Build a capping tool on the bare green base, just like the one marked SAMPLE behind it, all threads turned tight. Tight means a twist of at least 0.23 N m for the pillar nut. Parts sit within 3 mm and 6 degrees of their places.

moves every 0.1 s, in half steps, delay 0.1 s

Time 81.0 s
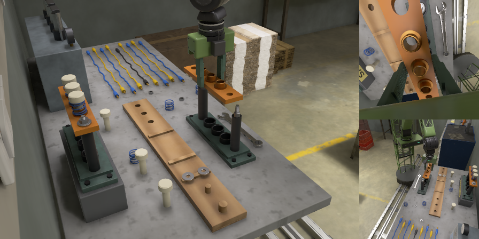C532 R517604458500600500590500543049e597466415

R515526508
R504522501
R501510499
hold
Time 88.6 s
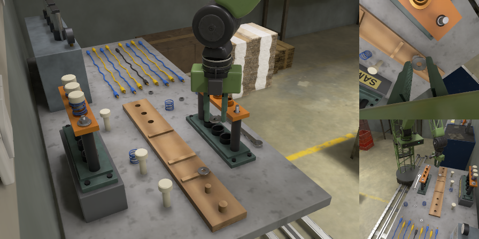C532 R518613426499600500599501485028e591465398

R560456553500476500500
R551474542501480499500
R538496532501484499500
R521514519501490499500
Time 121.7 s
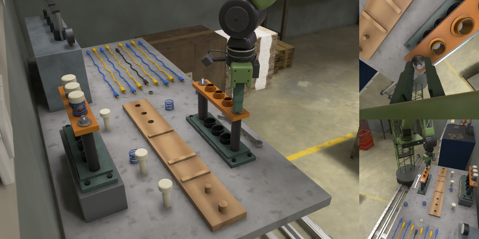C532 R533614439500600500501500600023e599461407

R500500500500420500500
R500500500500420500500
R500500500500418500500
R500500500500418500500
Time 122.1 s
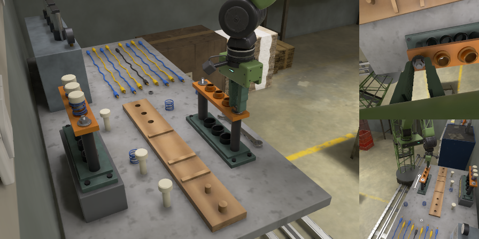C532 R533614439500600500444500583023e599461407

R500500500500420500500
R500500500500420500500
R500500500500420500500
R500500500500420500500
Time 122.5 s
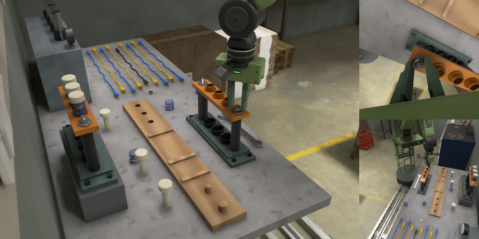C532 R533614439500600500406500535023e599461407

R500500500500420500500
R500500500500418500500
R500500500500418500500
R500500500500420500500
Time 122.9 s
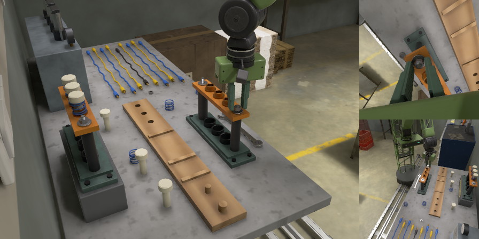C532 R533614439500600500403500476023e599461407

R500500500500420500500
R500500500500420500500
R500500500500420500500
R500500500500420500500
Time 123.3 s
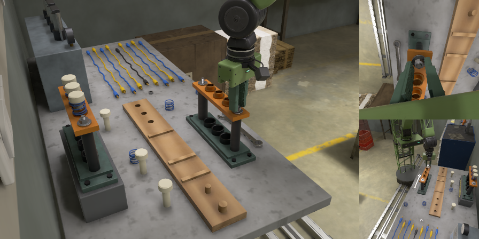C532 R533614439500600500434500425023e599461407

R500500500500420500500
R500500500500418500500
R500500500500418500500
R500500500500420500500
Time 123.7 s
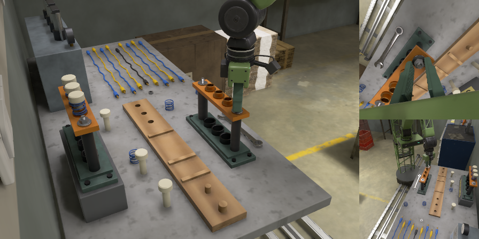C532 R533614439500600500489500401023e599461407

R500500500500420500500
R500500500500420500500
R500500500500420500500
R500500500500420500500
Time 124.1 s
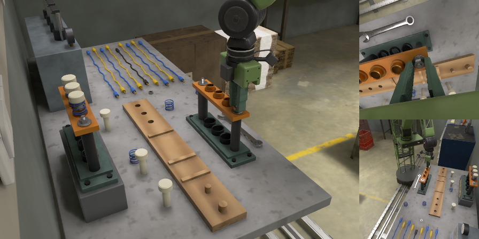C532 R533614439500600500547500412023e599461407

R500500500500420500500
R500500500500418500500
R500500500500418500500
R500500500500420500500
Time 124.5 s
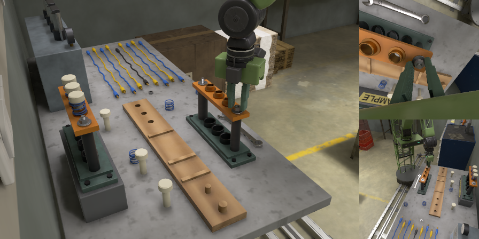C532 R533614439500600500589500455023e599461407

R500500500500420500500
R500500500500420500500
R500500500500426500477
R500502500499452501500
